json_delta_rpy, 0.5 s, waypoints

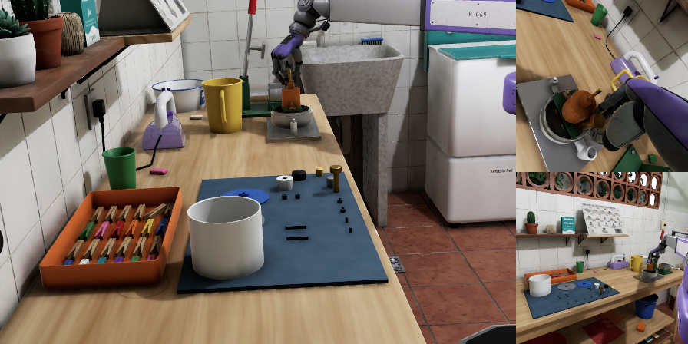R 316 -736 148, -6 0 -100, 100 -1 -7, 19, tips 15 29 123, 25 63 123, 6 64 123, -8 31 78, -18 32 70. Base. Camera 1371 894 513, -47 -82 -32, -86 51 -6

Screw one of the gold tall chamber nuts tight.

{"arm": {"position": {"x": -0.3, "y": 0.3, "z": 0.1}, "grip": 0.02, "thumb": {"thumb_x": 2.1, "thumb_y": 15.5, "thumb_z": -5.5}, "index": {"index_x": -1.7, "index_y": -6.1, "index_z": -2.0}, "middle": {"middle_x": 0.0, "middle_y": -7.0, "middle_z": -2.6}, "ring": {"ring_x": 0.0, "ring_y": -1.0, "ring_z": -4.1}, "little": {"little_x": 2.1, "little_y": -1.3, "little_z": -4.5}}}
